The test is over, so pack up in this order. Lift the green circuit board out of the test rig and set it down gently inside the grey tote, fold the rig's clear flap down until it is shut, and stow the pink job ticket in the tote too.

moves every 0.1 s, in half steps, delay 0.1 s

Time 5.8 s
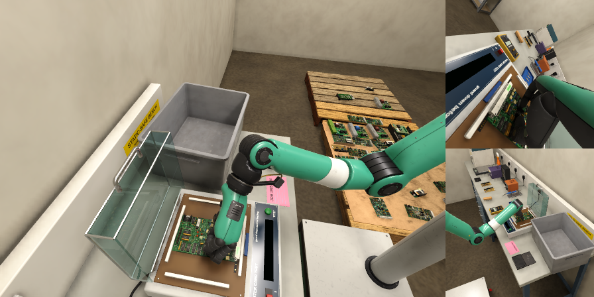C544 R498642312458590507483500401012t524535633i526581635m508554593

hold
Rt500502501i500497500
Rt500504501i500495500
hold
Rt501500500i501495500
Rt501497500i501495500
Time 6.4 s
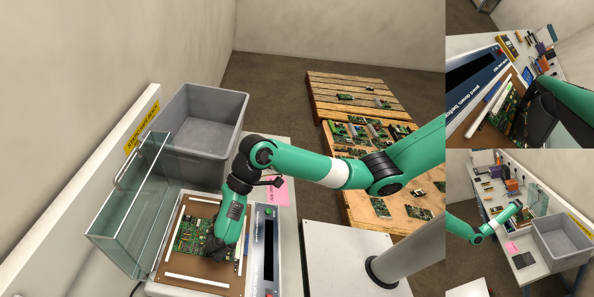C544 R497642312458590507483500401007t524538633i526577636m508554593

Rt501500499i501498499m500500499
Rt501507497i501493496m500500496
Rt501514495i502489494
R502500501t501514495i502488494m500500496
R502492501t502515495i503487494m500500496
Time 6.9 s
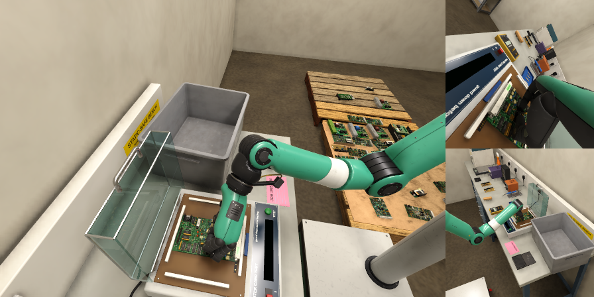C544 R497642312458590507483500401006t524538632i527575635m508554590

R501482498t502515494i503486493m500500496
R501472498t501513495i502487494m500500496
R501466498t501514493i501485492m500500496
R500454500m500500496
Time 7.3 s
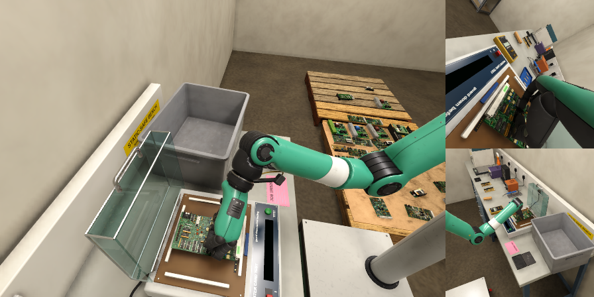C544 R498638312458591508483500402005t524539633i527574635m508555585

R500446500t501511495i502489495m500500496
R500454500t501509496i502491496m500500496
R500468500t501511495i502490495m500501497
Rt501512494i502488494
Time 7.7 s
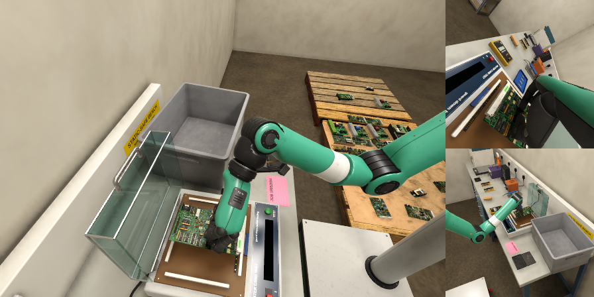C544 R498628312458590507483500401005t524539634i527574636m508555580

R500494500t502514493i502487493
Rt502515493i503486493
hold
hold
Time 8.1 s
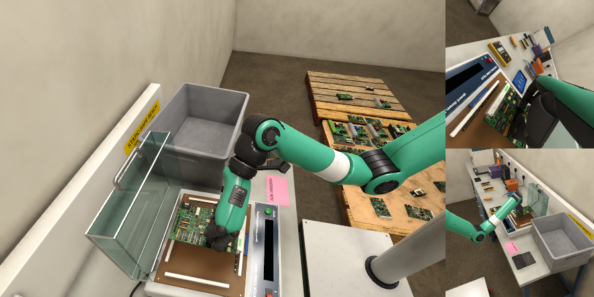C544 R498627312458591507483500401006t524539633i528574636m508556579

hold
hold
R502490504498504499500
R508482510498512499500
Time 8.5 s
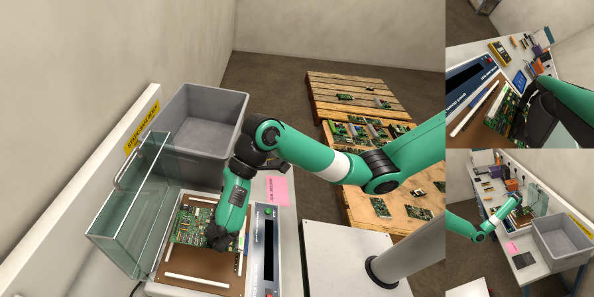C544 R498627312458591507483500402005t524539633i528574636m508556579

R516470517500520500500
R520462521498528499500
R524454526499534497500
R525450529499536497500
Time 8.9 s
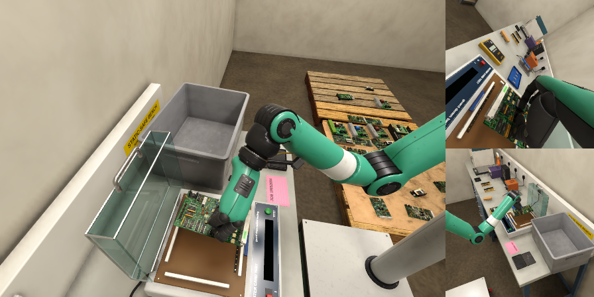C544 R501620317461591513466499406005t524539633i528574636m508556579

R522452532499536497500
R520456540499536497500
R517462545499538497500
R514466550498538499500
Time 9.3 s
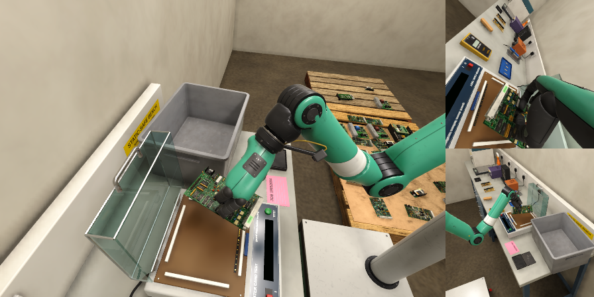C544 R507609326469592523438499422005t524539633i528574636m508556579

R510470557498536499500
R507474565499536497500
R503480568499538497500
R501482571499538497500
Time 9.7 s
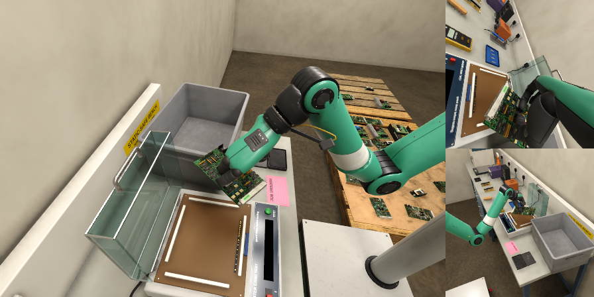C544 R509604339476593529421498439005t524539633i528574636m508556579

R499484574499536497500
R497484578499536497500
R491486584499538497500
R483488590499538497500
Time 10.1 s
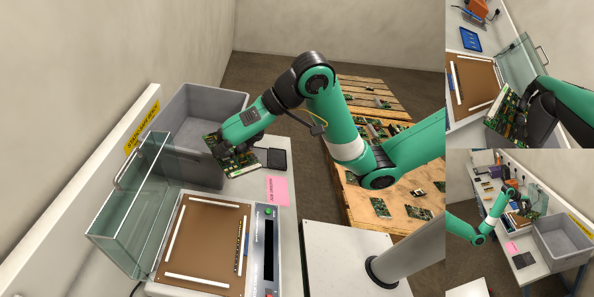C544 R509601356487594532407499464005t524539633i528574636m508556579

R475490595501536498500
R468492600500532500500
R460496600500530500500
R456500600500528500500
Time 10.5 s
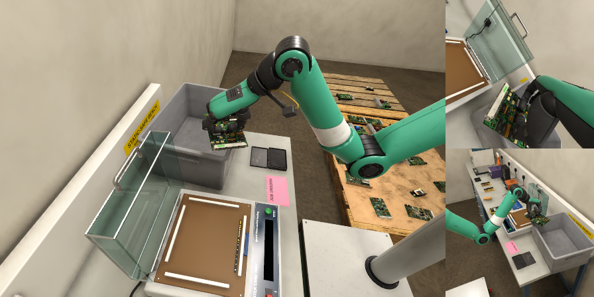C544 R503599377497594533401500490005t524539633i528574636m508556579

R453502598500524500500
R452502599500524500500t503515492
R451504596500522500500
R452508595500522500500
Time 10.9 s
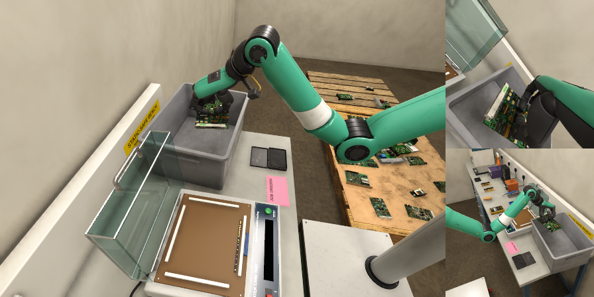C544 R493600399505595532401502510005t525539633i528574636m508556579

R455522590500520500500
R459538583502516501500
R467558569502512501500
R474572554501508503500
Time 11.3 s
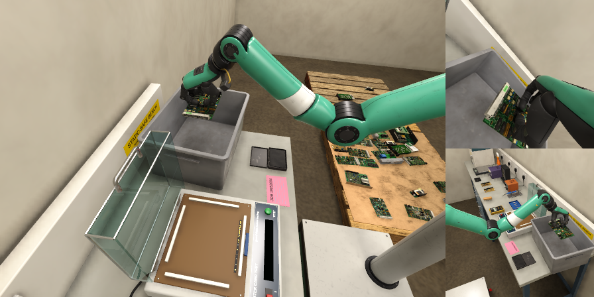C544 R484606418511595531403504524006t525539633i528574636m508556579

R483582539
R487586529
R490590524
R490592524
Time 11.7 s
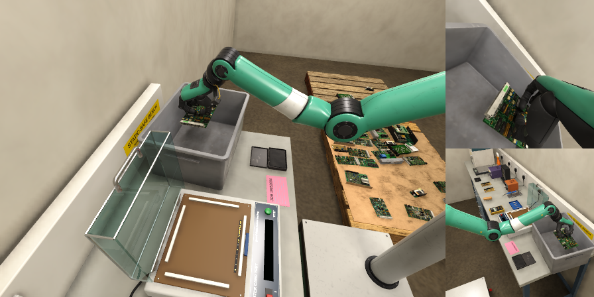C544 R480624427512595530404503527006t525539633i528574636m508556579

R491590523
R491588523
R493582519
R493572515
